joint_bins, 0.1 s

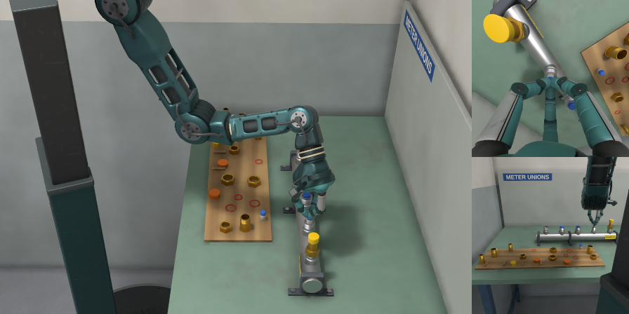R joints 35 21 87 -31 -82 -131, 421 -307 955, 0 0 -100, -6 100 0, 0, tips 0 -8 153, 7 4 154, -7 4 153. Torso joints 811. Base. Camera -158 -1288 1960, 29 75 -60, 93 -36 0

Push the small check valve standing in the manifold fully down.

128 128 125 128 130 130 0 128 128 128 128 128 128 128 128 128 128 128 128 128
